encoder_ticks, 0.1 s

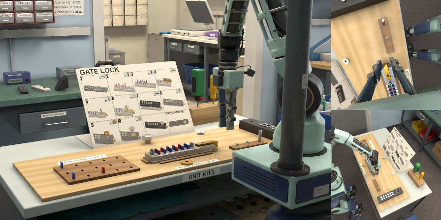R joints -38 19 -52 124 22 46 62, 405 -51 984, 0 1 -100, -100 0 0, 30. Torso joints 376. Base. Camera -841 912 1395, 84 -49 -23, -50 -86 0
1615,2267,1452,3457,2295,2572,2751,30,376,0,0,2048

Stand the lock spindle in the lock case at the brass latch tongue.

1706,2270,1449,3456,2295,2574,2658,30,376,0,0,2048
